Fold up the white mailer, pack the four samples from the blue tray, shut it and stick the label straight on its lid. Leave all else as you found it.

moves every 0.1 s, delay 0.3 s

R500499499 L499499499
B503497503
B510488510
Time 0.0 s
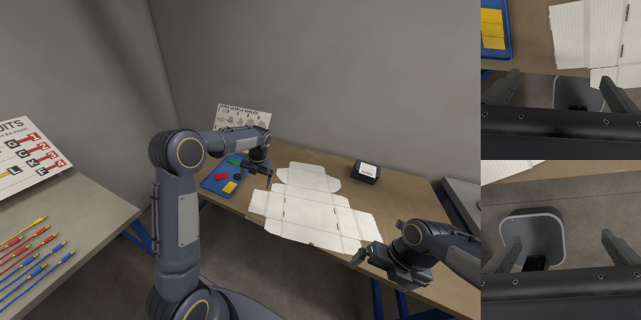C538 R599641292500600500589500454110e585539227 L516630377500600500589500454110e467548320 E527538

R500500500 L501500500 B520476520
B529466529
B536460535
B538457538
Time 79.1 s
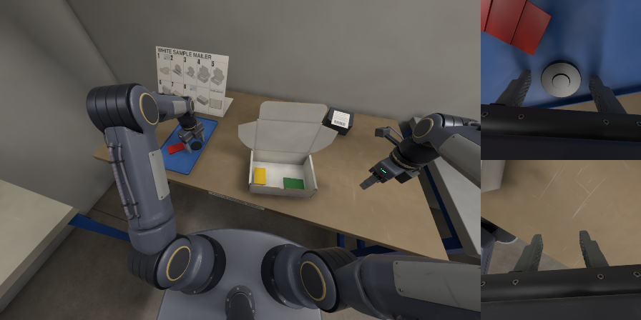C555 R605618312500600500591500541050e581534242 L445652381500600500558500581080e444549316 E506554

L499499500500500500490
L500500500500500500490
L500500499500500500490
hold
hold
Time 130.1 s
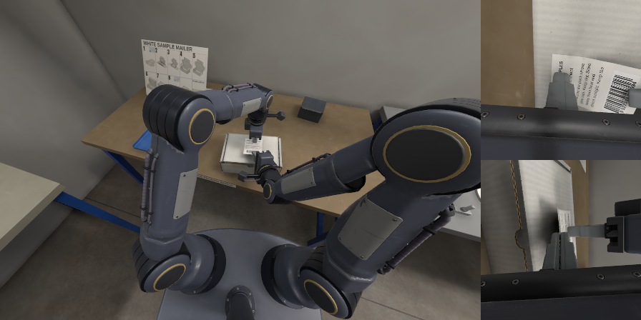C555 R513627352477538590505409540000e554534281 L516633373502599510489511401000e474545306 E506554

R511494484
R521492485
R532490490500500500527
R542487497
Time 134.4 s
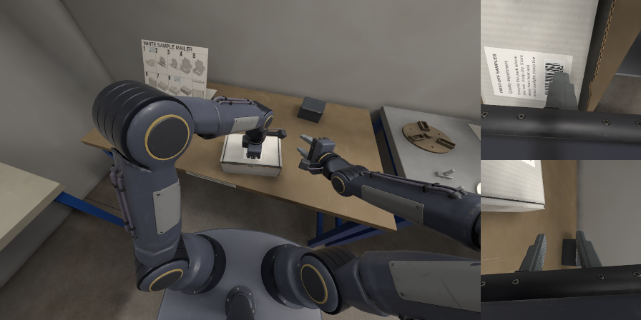C555 R556612352477539589505409541040e580534246 L513633351501599511489511401000e469536293 E506554

L470468510500500500540
L457472516500500500540
L451476519500500500537
L449478520
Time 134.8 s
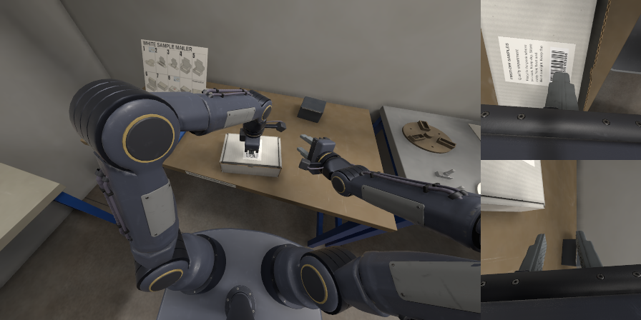C555 R556612352477539589505409541040e580534246 L510626351501599511489511401000e464534290 E506554

L452479519
L457482516
L467486512
L482492507
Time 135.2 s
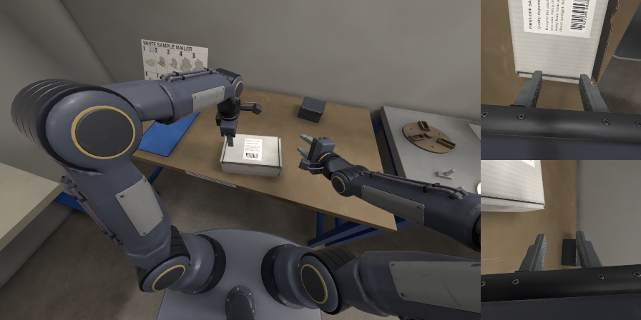C555 R556612352477539589504409541040e580534246 L489614360502599510489511401050e453533289 E506554

L493497502
hold
hold
hold
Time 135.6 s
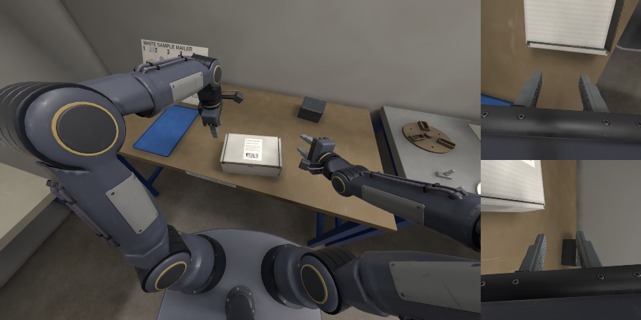C555 R556612352477539589504409541040e581534246 L477609365501599510489510401050e447533289 E506554

hold
hold
hold
hold
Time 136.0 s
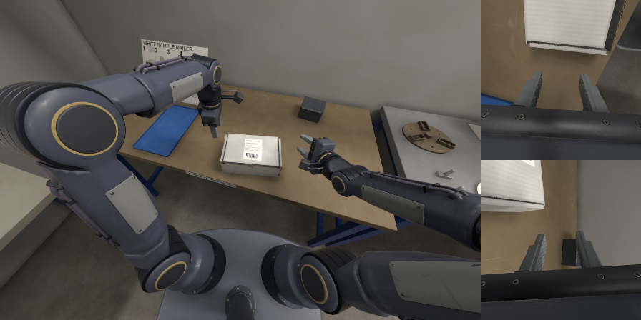C555 R556612352477539589504409541040e581534246 L477609365501599510489511401050e447533289 E506554

hold
hold
hold
hold
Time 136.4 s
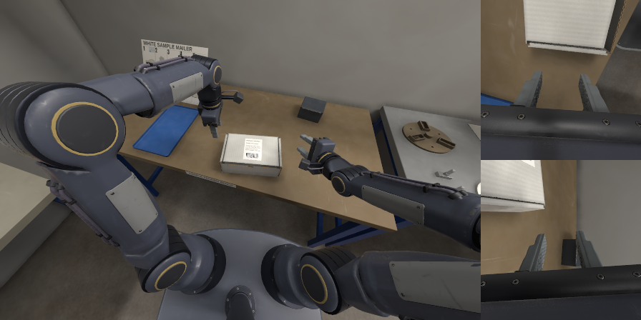C555 R556612352477539589504409541040e581534246 L477609365501599510489511401050e447533289 E506554

done
